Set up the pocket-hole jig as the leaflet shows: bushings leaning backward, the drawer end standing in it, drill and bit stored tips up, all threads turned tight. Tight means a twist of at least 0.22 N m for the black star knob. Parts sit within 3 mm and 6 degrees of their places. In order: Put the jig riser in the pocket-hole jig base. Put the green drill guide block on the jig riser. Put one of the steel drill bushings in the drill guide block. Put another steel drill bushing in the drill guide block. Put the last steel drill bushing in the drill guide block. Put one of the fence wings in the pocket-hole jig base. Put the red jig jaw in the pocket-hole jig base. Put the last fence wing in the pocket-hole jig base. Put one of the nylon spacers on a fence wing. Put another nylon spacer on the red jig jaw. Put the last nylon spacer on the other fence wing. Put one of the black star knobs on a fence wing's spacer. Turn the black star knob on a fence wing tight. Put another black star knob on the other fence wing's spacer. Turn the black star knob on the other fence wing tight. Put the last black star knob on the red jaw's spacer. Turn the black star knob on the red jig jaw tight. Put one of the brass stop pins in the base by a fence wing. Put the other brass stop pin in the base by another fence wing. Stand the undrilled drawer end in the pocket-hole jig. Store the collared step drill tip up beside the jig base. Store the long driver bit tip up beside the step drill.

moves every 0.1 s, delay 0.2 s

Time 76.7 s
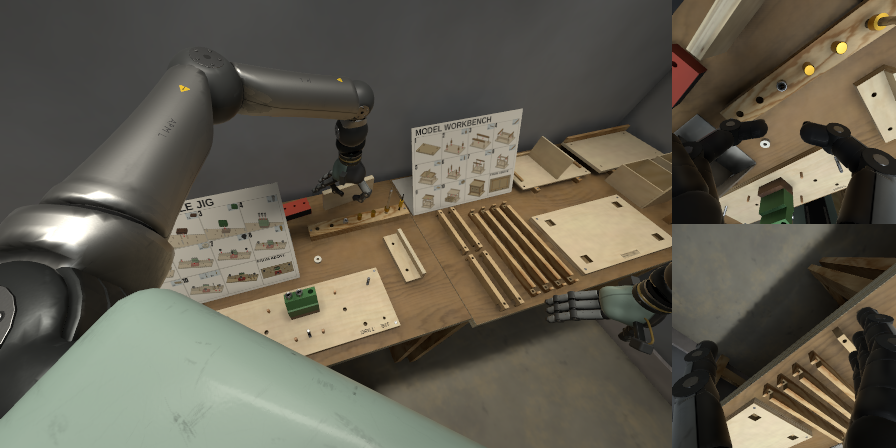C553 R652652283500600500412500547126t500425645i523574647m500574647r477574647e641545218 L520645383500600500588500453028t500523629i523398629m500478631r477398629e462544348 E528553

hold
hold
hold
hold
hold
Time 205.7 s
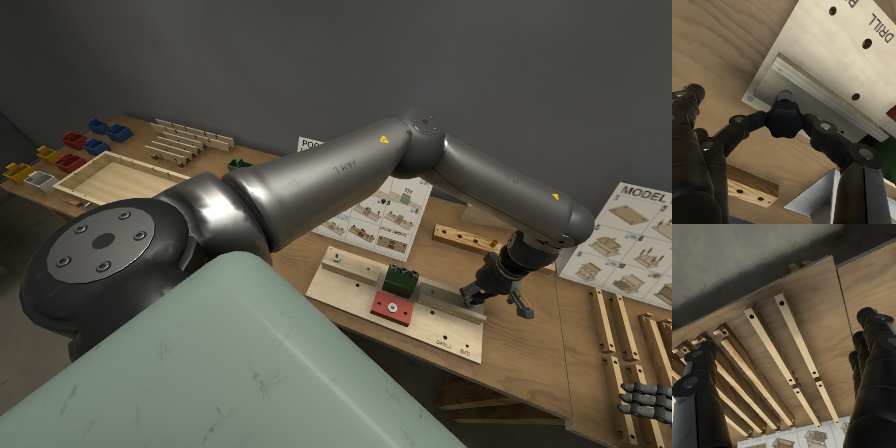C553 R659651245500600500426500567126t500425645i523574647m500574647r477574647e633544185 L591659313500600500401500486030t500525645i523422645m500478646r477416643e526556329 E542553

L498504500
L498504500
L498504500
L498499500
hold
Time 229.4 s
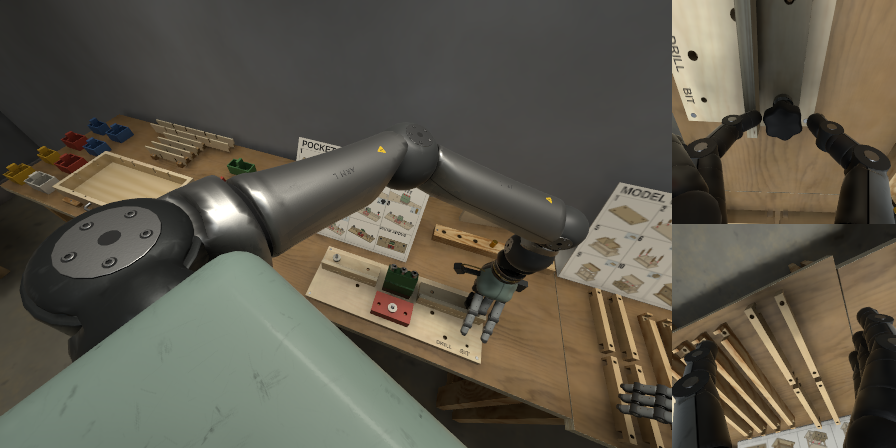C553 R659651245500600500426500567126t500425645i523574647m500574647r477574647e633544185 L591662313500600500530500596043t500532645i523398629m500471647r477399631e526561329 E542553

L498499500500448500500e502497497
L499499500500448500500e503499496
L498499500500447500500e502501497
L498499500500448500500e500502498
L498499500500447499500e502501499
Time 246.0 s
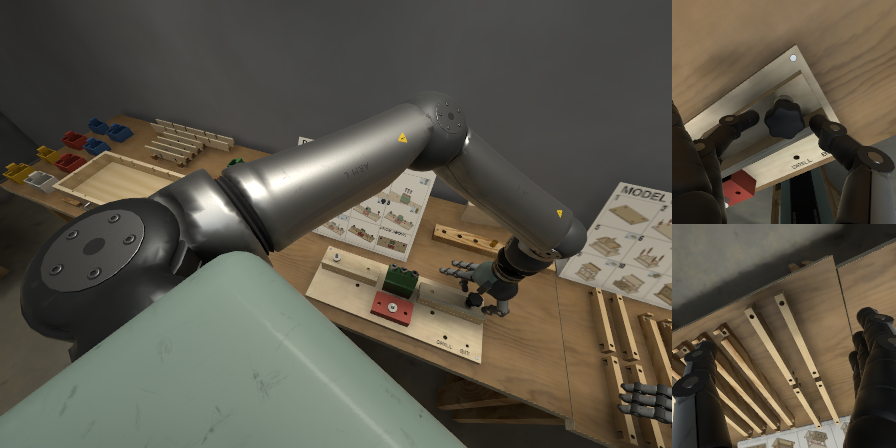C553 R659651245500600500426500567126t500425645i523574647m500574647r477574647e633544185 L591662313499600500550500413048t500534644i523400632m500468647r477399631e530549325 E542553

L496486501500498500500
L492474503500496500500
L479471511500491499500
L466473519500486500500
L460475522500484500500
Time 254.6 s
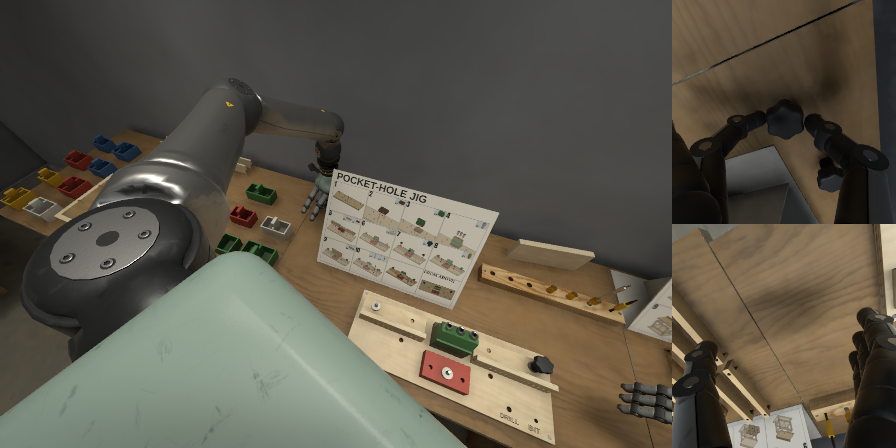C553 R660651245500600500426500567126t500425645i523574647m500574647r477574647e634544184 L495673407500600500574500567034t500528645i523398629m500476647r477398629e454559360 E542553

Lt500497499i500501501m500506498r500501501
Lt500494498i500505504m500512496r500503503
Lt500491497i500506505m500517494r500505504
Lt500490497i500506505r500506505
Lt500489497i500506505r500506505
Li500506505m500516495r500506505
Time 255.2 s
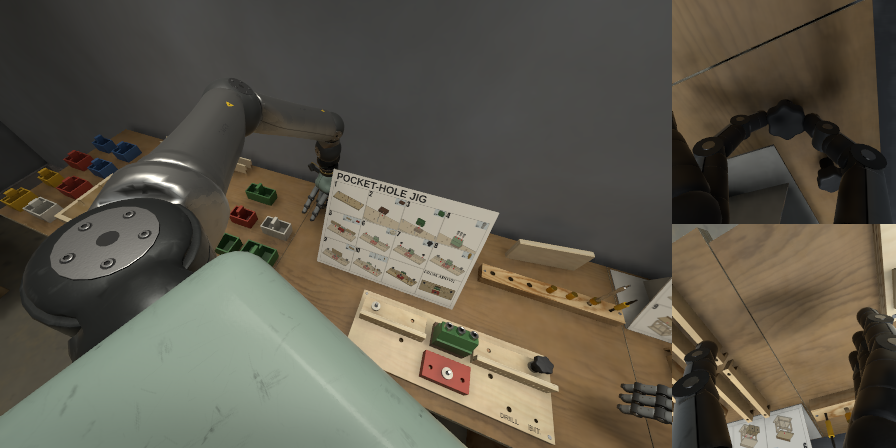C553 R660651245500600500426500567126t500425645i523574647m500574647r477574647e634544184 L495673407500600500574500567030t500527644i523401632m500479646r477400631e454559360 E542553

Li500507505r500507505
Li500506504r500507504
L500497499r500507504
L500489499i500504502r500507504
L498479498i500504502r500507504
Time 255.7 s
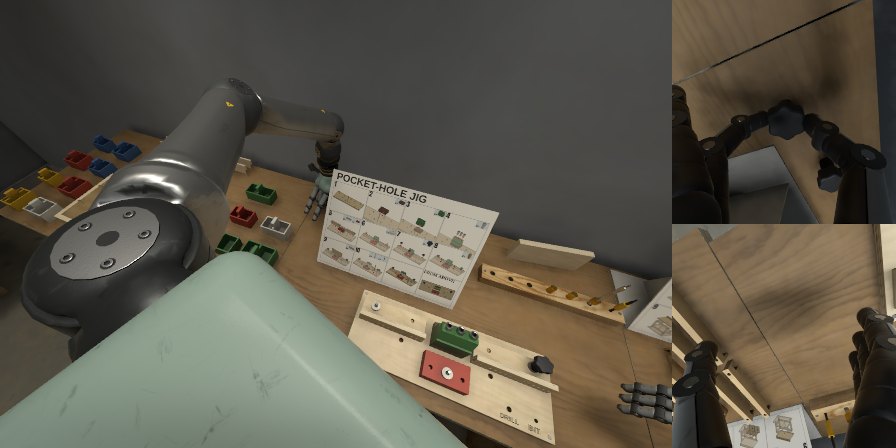C553 R660651245500600500426500567126t500425645i523574647m500574647r477574647e634544184 L495673407500600500574500567029t500526644i523410639m500479646r477409638e454559360 E542553

L493467496500496500500i500504502r500507504
L486460491500492500500i500505502r500507503
L474465484500489500500
L463474477499486500500i500505502r500503502
L459483471499484500500i500504502r500501501e452492486
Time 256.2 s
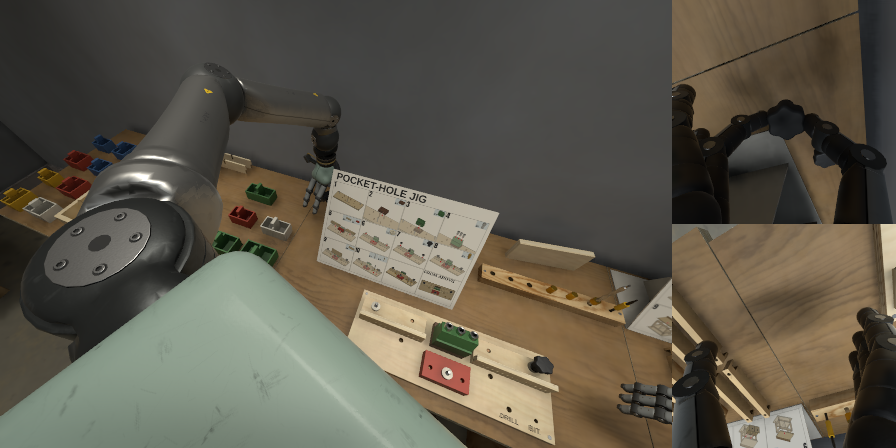C553 R660651245500600500426500567126t500425645i523574647m500574647r477574647e634544184 L492661405500600500570500571029t500526644i523416642m500479646r477419644e446552359 E542553

L462489467500484500500
L473495459500484500500
L485500451499484500500
L498504448499484500500
L507507450499484500500
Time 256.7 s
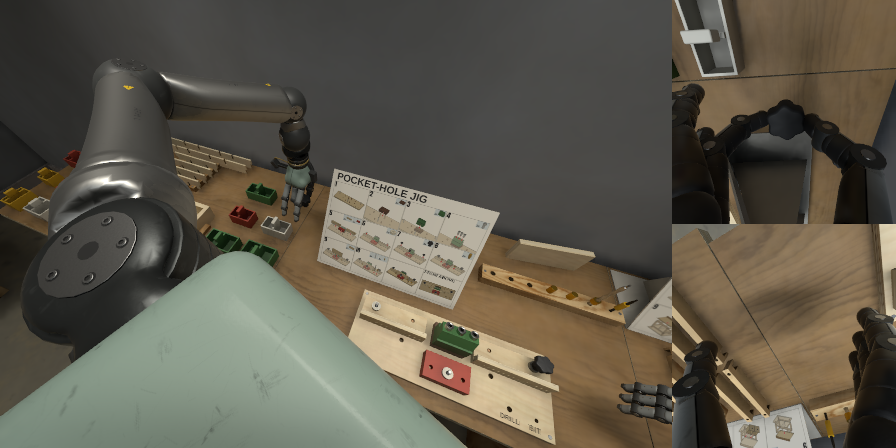C553 R660651245500600500426500567126t500425645i523574647m500574647r477574647e634544184 L474652389500600501547499588029t500526644i523422645m500479646r477422645e420549350 E542553

L514509449499484500500
L518510450499484500500
L520510453500484500500e516501510
L522510453500484500500e523501513
L525508454499484500500e529502516
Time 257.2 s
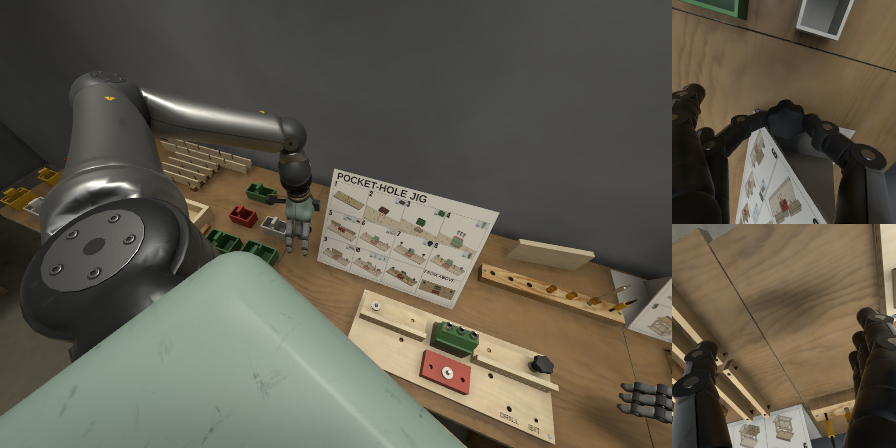C553 R660651245500600500426500567126t500425645i523574647m500574647r477574647e634544185 L478656361500600500518500598029t500526644i523422645m500479646r477422645e414552348 E542553

L526507454499485500500
L529503456500487499500
L531500459500491499500
L534497461499496500500
L538493463e561502512
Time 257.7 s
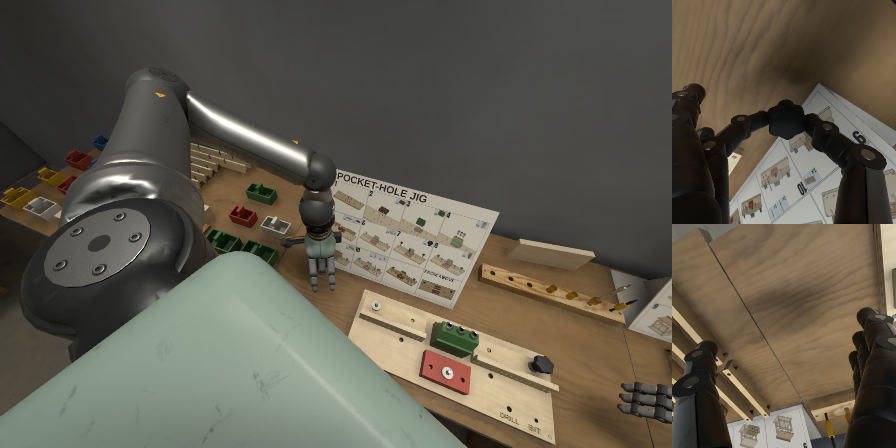C553 R660651245500600500426500567126t500425645i523574647m500574647r477574647e634544185 L492660337500600501490499600029t500526644i523422645m500479646r477422645e431554355 E542553

L540488469e562497507
L542484472e559494504
L541482475e557489499
L539483477e556482495
L532494483e546488493
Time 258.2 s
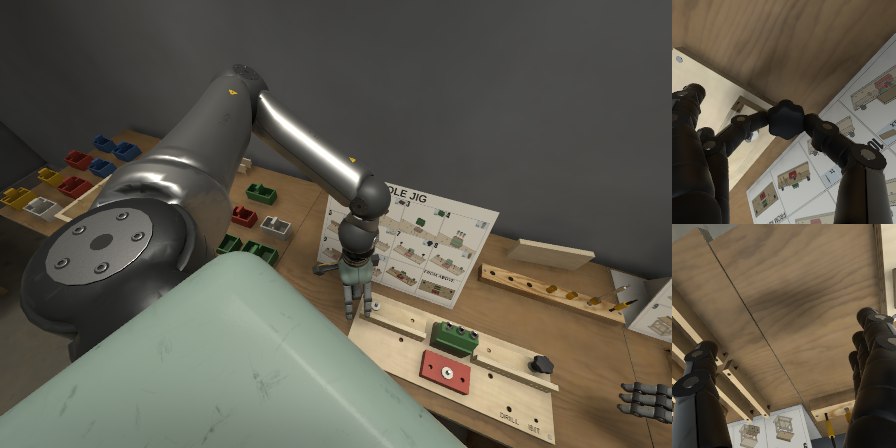C553 R660651245500600500426500567126t500425645i523574647m500574647r477574647e634544184 L514656319500600500487500599029t500526644i523422645m500479646r477422645e463554360 E542553

L521507489e529502493
L509509494e514505497
L501502498499500499500e502501499
hold
L498500500
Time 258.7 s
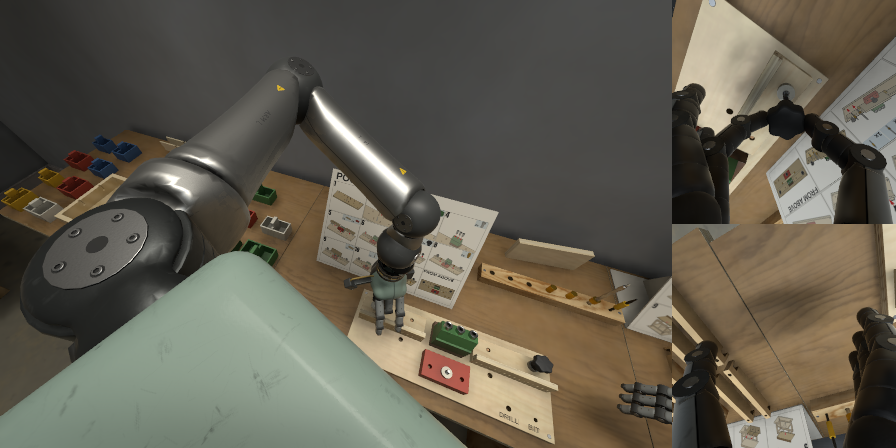C553 R660651245500600500426500567126t500425645i523574647m500574647r477574647e633544185 L528654311499600500487500599029t500526644i523422645m500479646r477422645e483551357 E542553

hold
L498501500
L497503500
L497504500501500500500
L497504500
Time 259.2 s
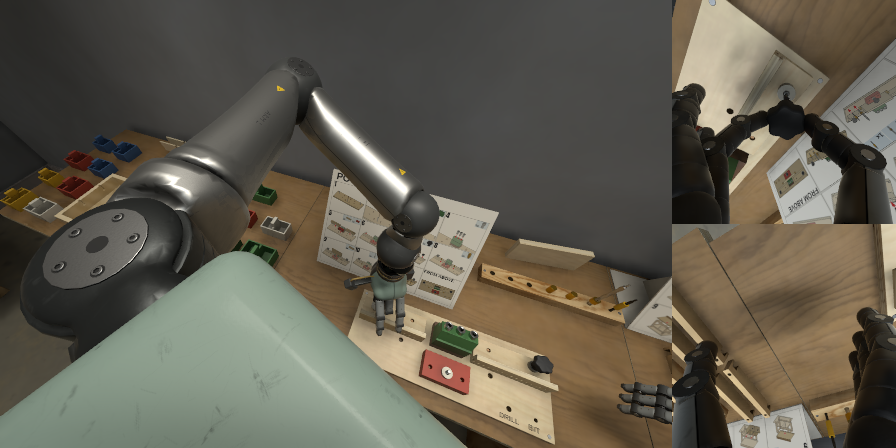C553 R660651245500600500426500567126t500425645i523574647m500574647r477574647e634544185 L528655311500600500487500599029t500526644i523422645m500479646r477422645e483551358 E542553

L497503499
L497503499
L498504500
L498504500
L498504500
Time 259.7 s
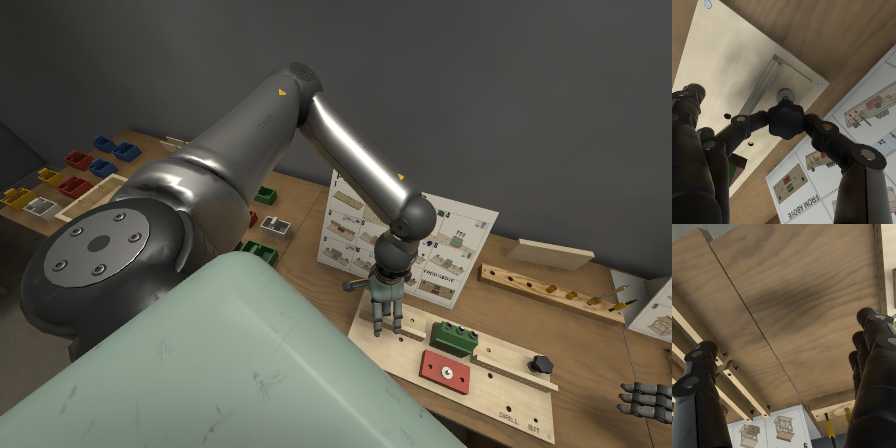C553 R660651245500600500426500567126t500425645i523574647m500574647r477574647e634544185 L527657311500600500487499599029t500526644i523422645m500479646r477422645e483553357 E542553

L499504500
L499504500
L499504500
L499504499
L498504499
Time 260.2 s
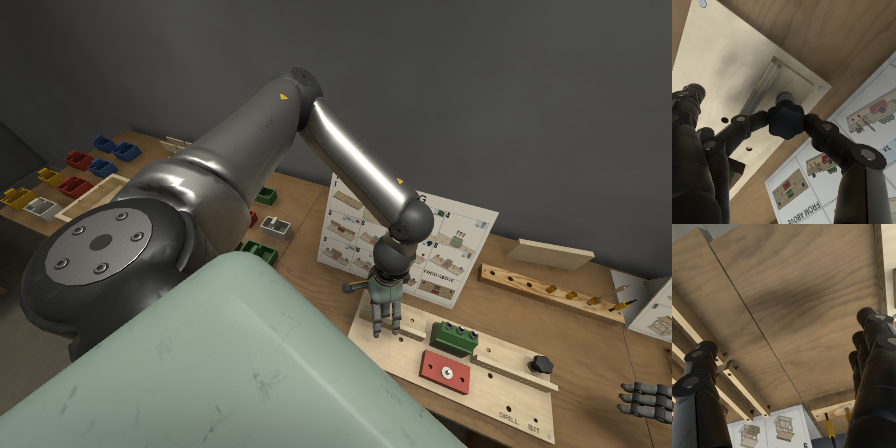C553 R660651245500600500426500567126t500425645i523574647m500574647r477574647e634544185 L527660311500600500487500599029t500526644i523422645m500479646r477422645e483554357 E542553

L498504500
L498499500
hold
hold
hold
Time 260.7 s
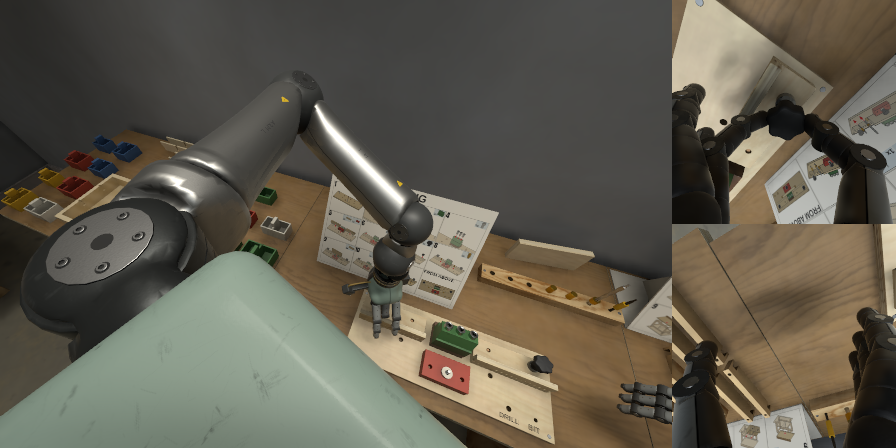C553 R660651245500600500426500567126t500425645i523574647m500574647r477574647e634544185 L527661311500600501487499599029t500526644i523422645m500479646r477422645e483555357 E542553

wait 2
Lt500488497m500518493
L498500501500503500500m500519493
L498500501500522500500
L498500500501543500500
L498500500501553500500e506491499
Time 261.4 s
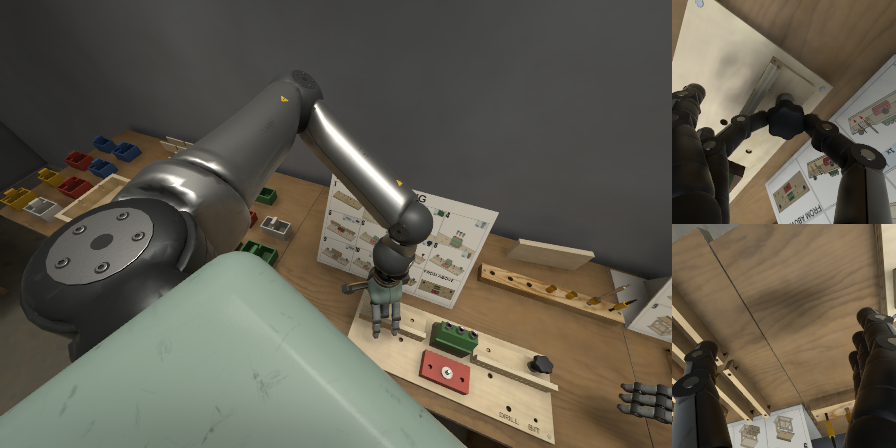C553 R660651245500600500426500567126t500425645i523574647m500574647r477574647e634544185 L527661311500600500488500599029t500526644i523422645m500479646r477422645e483555357 E542553

L498500501500554500500
L498500501500553500500
L499499500501552500500
L499500500501554500500e508491498
L499500500500555500500
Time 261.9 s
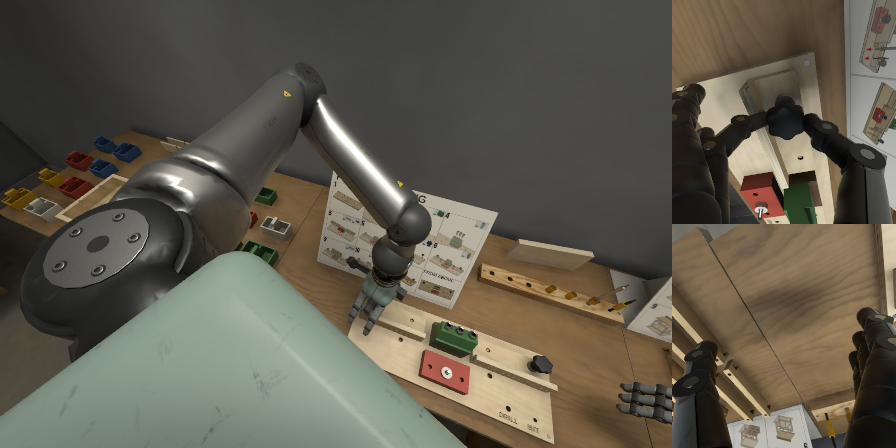C553 R660652245500600500426500567126t500425645i523574647m500574647r477574647e634544185 L527661311500600500572500569029t500526644i523422645m500479646r477422645e484552357 E542553

L499499500500554500500
L499500500500554500500e506492498
L500500499500553500500
L500499499500554500500
L499499499500554500500e497503501
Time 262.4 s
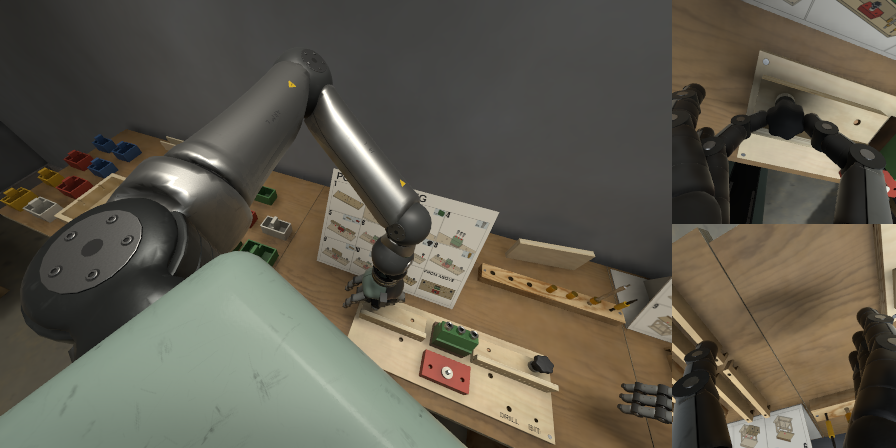C553 R660651245500600500426500567126t500425645i523574647m500574647r477574647e634544184 L527661311500600501597500475029t500526644i523422645m500479646r477422645e487547356 E542553

L499500498500553500500
L499499498500555500500
L499499498500554500500
L498499498500553500500
L498500498500550500500e505490498
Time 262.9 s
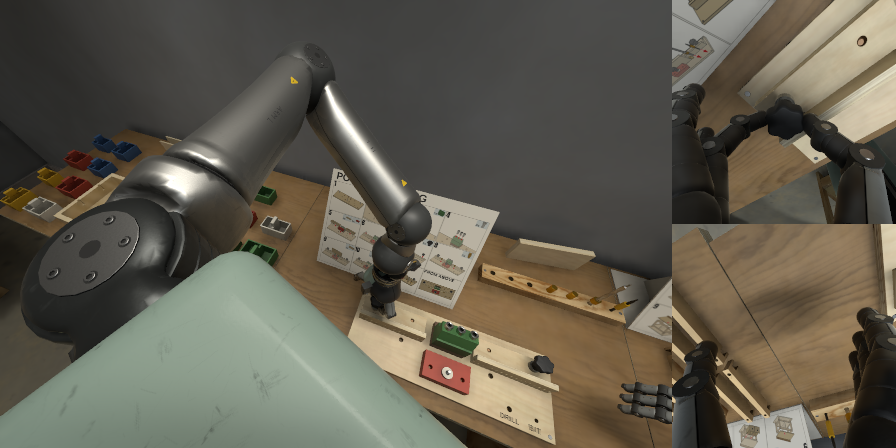C553 R660651245500600500426500567126t500425645i523574647m500574647r477574647e634544184 L527661311500600501528501404029t500525644i523422645m500478647r477422645e488545355 E542553

L498500498500531500500
L498499498500511500500
hold
hold
L499499500500500500500
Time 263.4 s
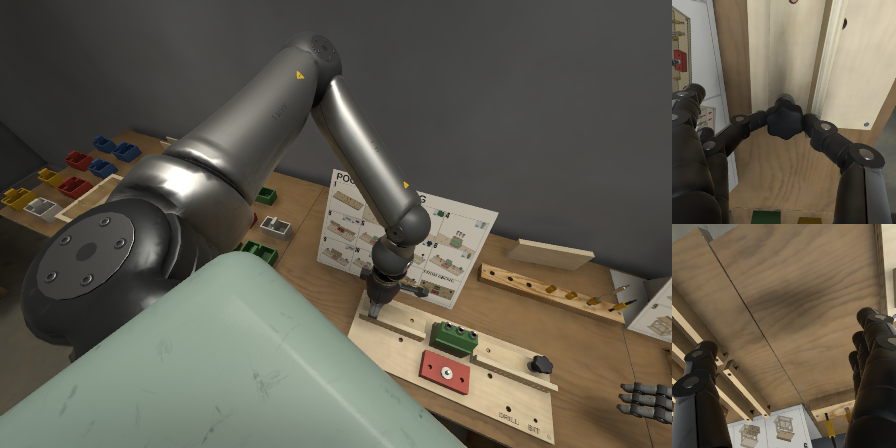C553 R660651245500600500426500567126t500425645i523574647m500574647r477574647e633544184 L527661311500600501462501408029t500525644i523422645m500478647r477422645e490542354 E542553

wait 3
Lt500491497m500518493
L498500499t500496499m500508498
L498500498t500501500m500499500
hold
L498500499499500500500t500501500
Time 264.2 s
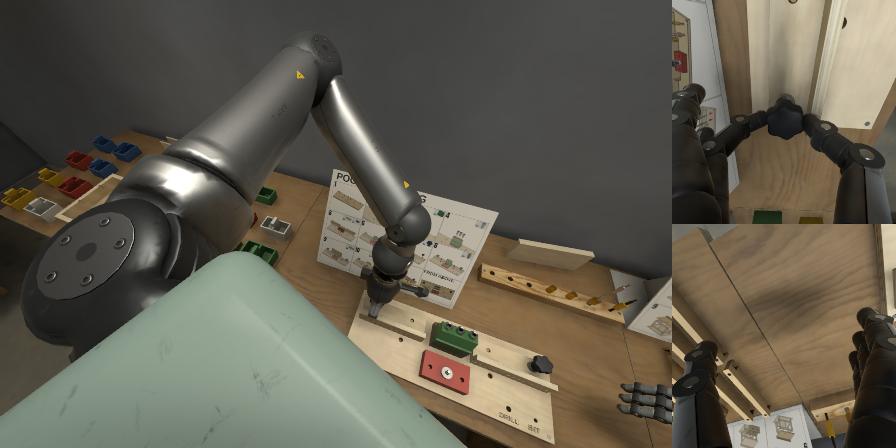C553 R660651245500600500426500567126t500425645i523574647m500574647r477574647e634544184 L527661311500600501461501408029t500525644i523422645m500478647r477422645e491542354 E542553

Lt500502500m500501500
Lt500503500m500499500
Lt500506500i500494497m500495499r500494497
Lt500504500i500486492m500494499r500486492
Li500481489r500481488
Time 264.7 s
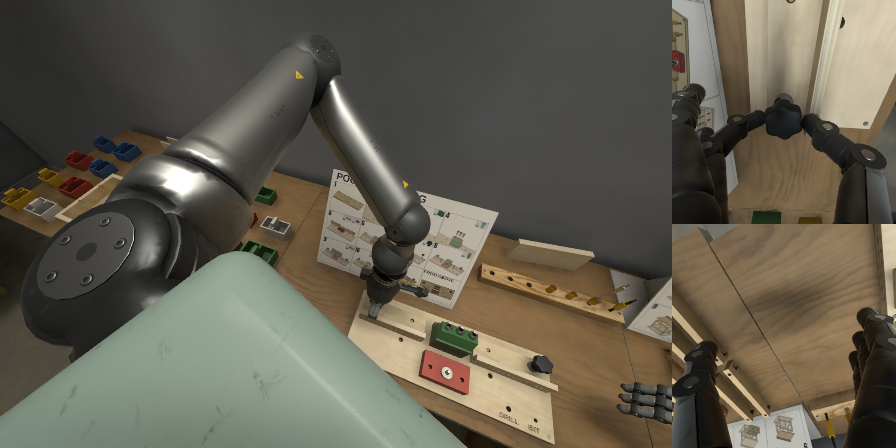C553 R660651245500600500426500567126t500425645i523574647m500574647r477574647e634544184 L527661311500600500462500408034t500527644i523422645m500475647r477422645e490542355 E542553

L499500500500498500500i500484490m500498500
L499500500500482500500i500488491r500489492
L498499500500461500500r500493495
L498499500500450500500i500496497m500501500r500494496
L499500500500447499500e496509502
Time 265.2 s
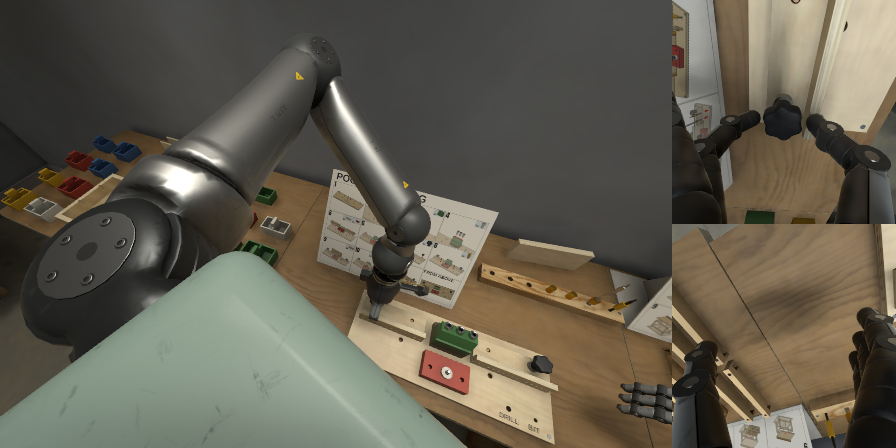C553 R660651245500600500426500567126t500425645i523574647m500574647r477574647e634544185 L527661311500600500472500404043t500531645i523402633m500470646r477403634e490543355 E542553

L499500500500446499500
L499499499500447500500i500498498r500499499
L498500500500447500500r500498498
L499499500500448500500e497508502
L498499500500447500500
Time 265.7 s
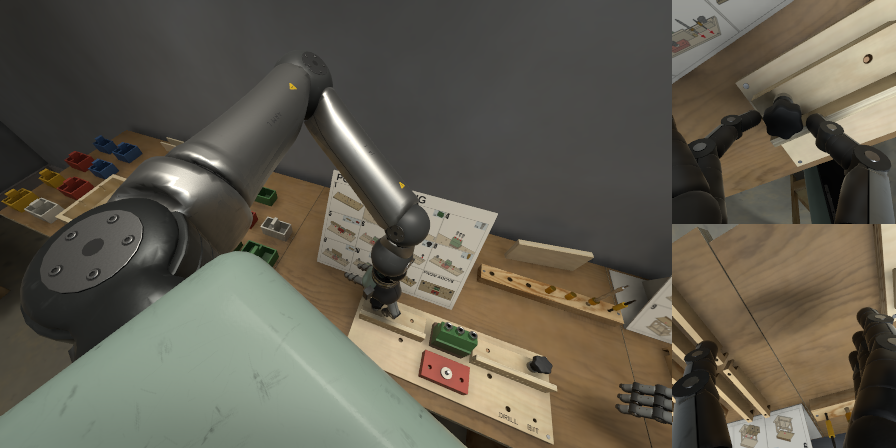C553 R660652245500600500426500567126t500425645i523574647m500574647r477574647e634545185 L527662311500600500565500424043t500531645i523398630m500470646r477399631e487549356 E542553

L499499500500447500500
L499500499500447499500e497505502
L498500500500447499500
L498499500500446500500
L499500500500448500500
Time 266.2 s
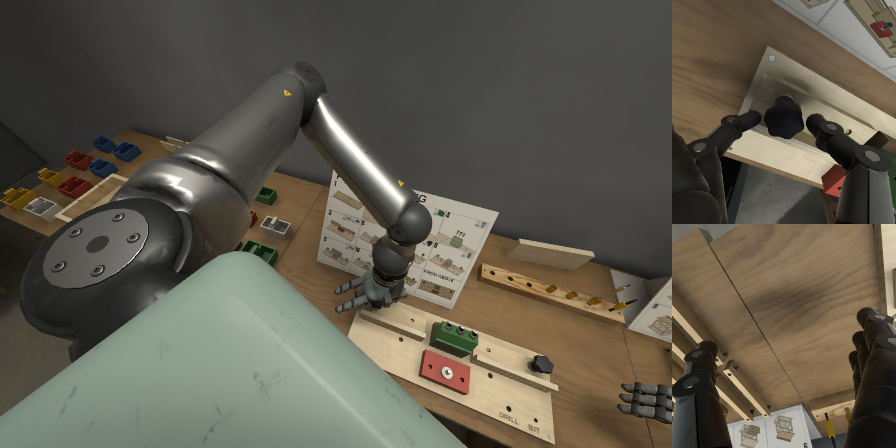C553 R660651245500600500426500567126t500425645i523574647m500574647r477574647e634544184 L527661311500600501599500513043t500531645i523398629m500470646r477399631e484552357 E542553

L499500499500448500500
L499499499500446500500e498505501
L499499500500446500500
L499499500500448499500
L498500500500447499500
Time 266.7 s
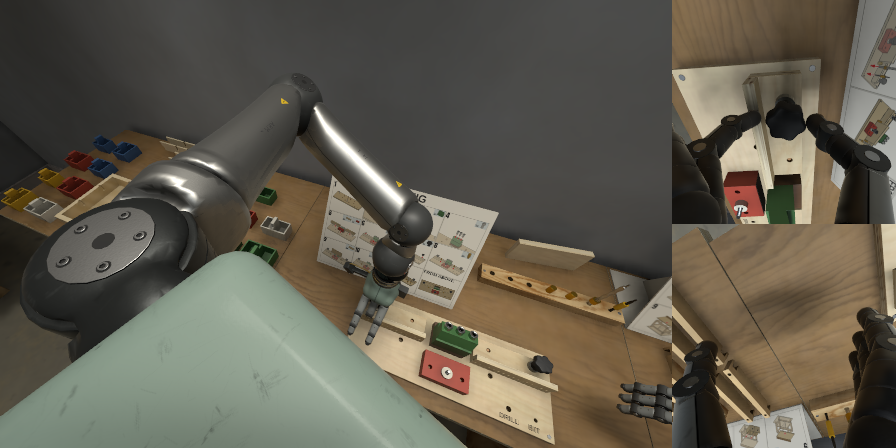C553 R660651245500600500426500567126t500425645i523574647m500574647r477574647e634544185 L527661311499600501533499594043t500531645i523398629m500470646r477399631e482557357 E542553

L499500500500447500500e497506501
L499500500499447500500
L499499499500447500500e501497501
L498499500500447500500e503493500
L499499500500448500500
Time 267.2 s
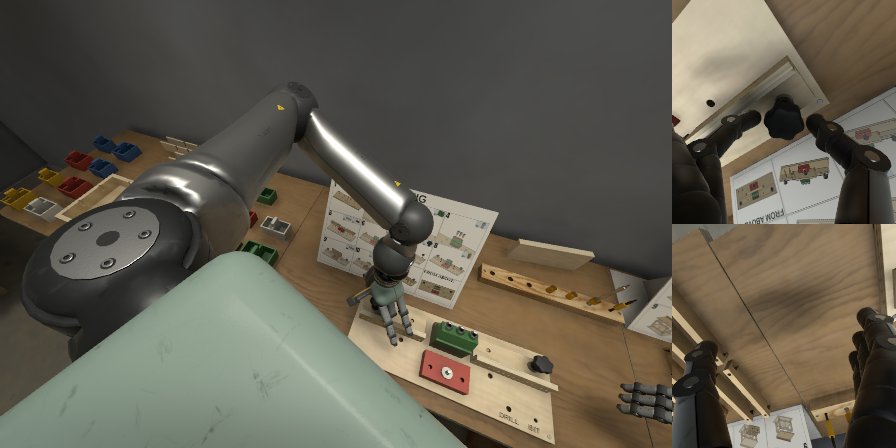C553 R660651245500600500426500567126t500425645i523574647m500574647r477574647e634544185 L527661311499600500446499584043t500531645i523398629m500470646r477399631e480561357 E542553

L499500500500466500500
L498500500500486499500
hold
L498499499500500500500
hold
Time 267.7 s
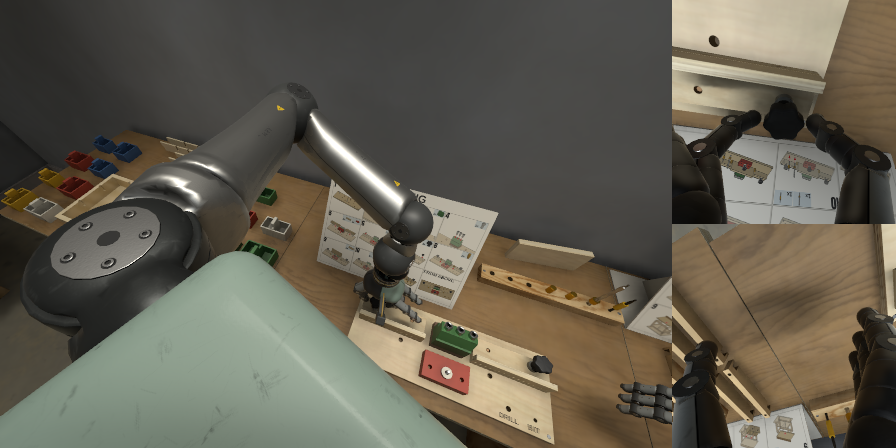C553 R660652245500600500426500567126t500425645i523574647m500574647r477574647e634544185 L527662311499600500404499528043t500531645i523398629m500470646r477399631e480560357 E542553

hold
L499500500r500498498
Lt500496500m500504500
Lm500505500
hold
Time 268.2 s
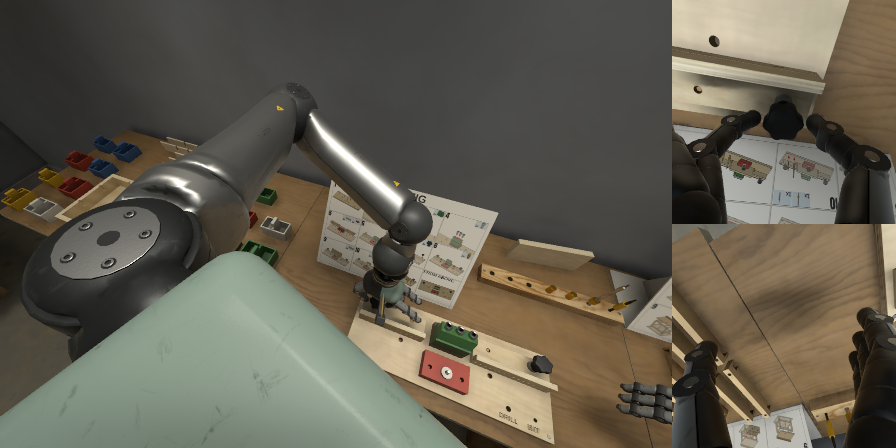C553 R660652245500600500426500567126t500425645i523574647m500574647r477574647e634544185 L527662311499600500404499528043t500531645i523398629m500470646r477399631e480560357 E542553

Lt500496500m500505500
Lt500496500m500505500
Lt500496500m500499500
Lt500496501m500499500
Lt500497499i500501501m500507498r500498498
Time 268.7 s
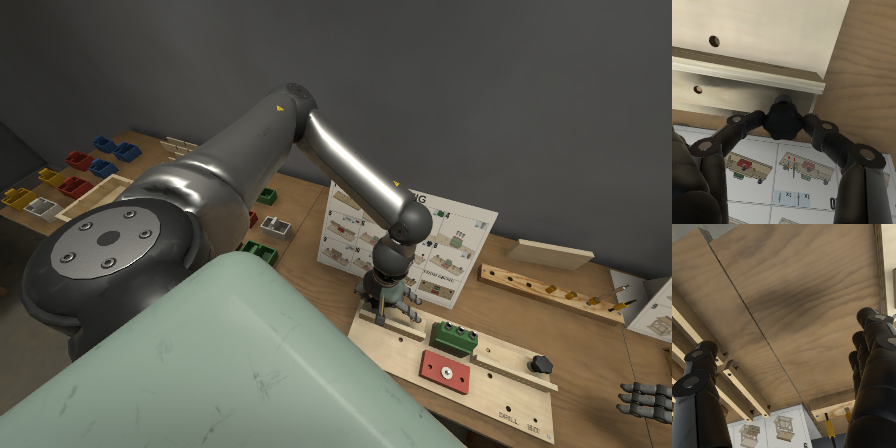C553 R660652245500600500426500567126t500425645i523574647m500574647r477574647e634544185 L527662311499600500404499528032t500525645i523398629m500475647r477400631e480560357 E542553

Lt500493498i500506505m500515496r500501501
L499500500500501500500t500489496m500522493r500504504
L499500500500518500500i500506505m500520493r500507505e503495500
L499499500500539500500t500487496i500506505m500520493r500507505
L499499500500550500500i500506505r500507505
L499499500500552500500i500507505r500507504
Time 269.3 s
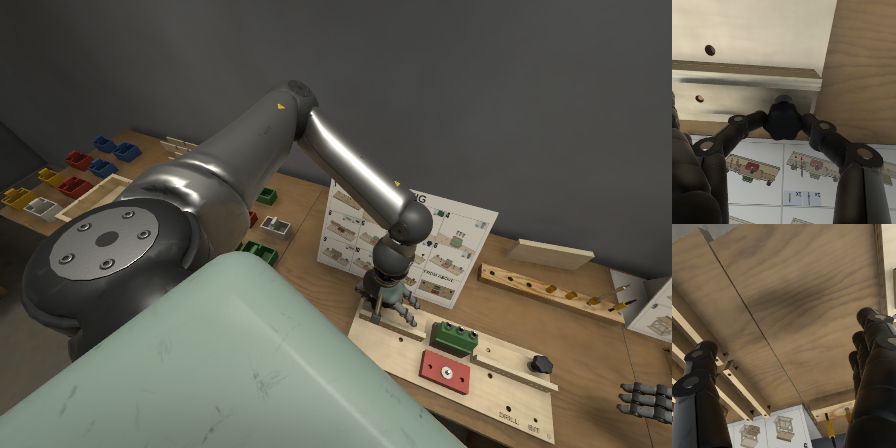C553 R660651245500600500426500567126t500425645i523574647m500574647r477574647e634544185 L527661311499600500412499547029t500524645i523403634m500477646r477406636e481559357 E542553

L499499500500553500500r500507504e506490499
L499499500500552500500r500506504
L499499499500553500500i500504502r500507504
L499499499500552500500i500504502
L499499499500554500500t500488496i500505503r500503501e506491498
